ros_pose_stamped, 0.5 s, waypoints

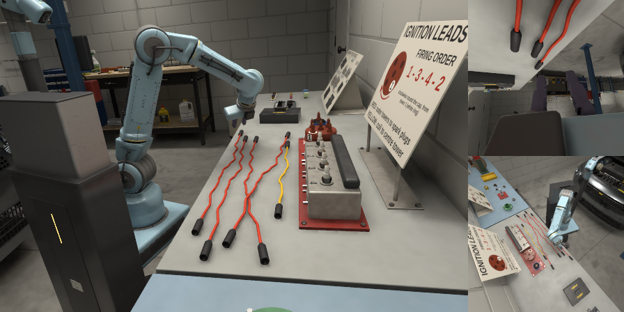R 415 -231 93, 40 41 -82, -78 62 -7, 30. Base. Camera -602 -761 409, 81 46 -37, 46 -88 -9
pose: {position: {x: 0.4153, y: -0.2314, z: 0.0930}, orientation: {x: -0.425, y: 0.854, z: 0.098, w: 0.284}}
gripper: {position: 0.0295}
base: {forward: 0.0000, left: 0.0000, turn_left: 0.000}

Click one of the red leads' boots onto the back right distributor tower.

pose: {position: {x: 0.4145, y: -0.2631, z: 0.0868}, orientation: {x: -0.176, y: 0.918, z: 0.065, w: 0.350}}
base: {forward: -0.0002, left: -0.0001, turn_left: 0.000}
